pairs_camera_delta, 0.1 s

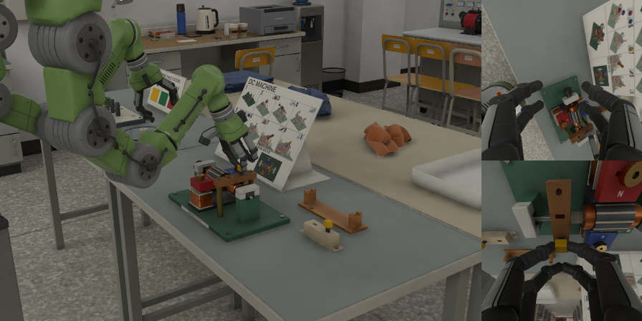R 13 4 1561, 37 79 49, -52 -26 81, 12, tips 19 -14 146, 18 14 146, -18 5 143, -18 -5 144. L -230 -148 1693, 34 76 55, 89 -44 7, 60, tips 19 38 147, 18 -38 146, -18 -38 146, -18 38 146. Base. Camera 1488, -2 -94 -34

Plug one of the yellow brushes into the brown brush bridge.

R: position x=+0 y=+8 z=+3 rotation rx=+0.1 ry=+0.0 rz=+0.0 grip=-12 thumb thumb_x=+0 thumb_y=+16 thumb_z=-7 index index_x=+0 index_y=-22 index_z=-10 middle middle_x=+0 middle_y=-15 middle_z=-8 ring ring_x=+0 ring_y=+15 ring_z=-8 | L: position x=+0 y=+0 z=+0 rotation rx=-0.1 ry=+0.0 rz=+0.0 grip=+1 thumb thumb_x=+0 thumb_y=+0 thumb_z=+0 index index_x=+0 index_y=+0 index_z=+0 middle middle_x=+0 middle_y=+0 middle_z=+0 ring ring_x=+0 ring_y=+0 ring_z=+0 | base forward=+0 left=+0 turn_left=+0.0
